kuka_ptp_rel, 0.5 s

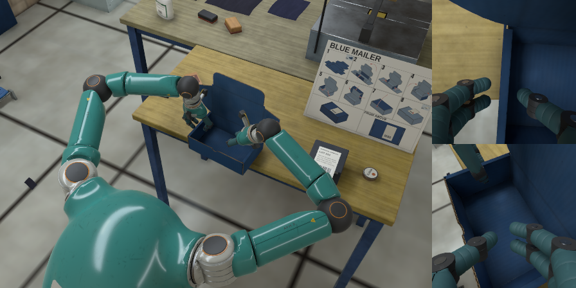R joints 112 71 -60 112 97 -59 95, 545 -40 910, 27 59 -77, 91 -42 -1, 14, tips 0 -16 145, 12 15 146, -12 14 147. L joints 125 62 -75 102 -90 88 -23, 569 126 863, 21 0 -98, -1 -100 0, 30, tips 0 24 145, 12 -23 147, -12 -23 147. Torso joints 306. Base. Camera -269 -467 1976, 55 34 -77, 52 -86 -1

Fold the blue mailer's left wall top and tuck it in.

R: PTP_REL {A1 -0.43, A2 4.43, A3 2.52, A4 1.39, A5 3.92, A6 -1.35, A7 -2.48}
L: PTP_REL {A1 -2.32, A2 -0.93, A3 -0.91, A4 0.29, A5 -2.36, A6 -2.07, A7 0.82}
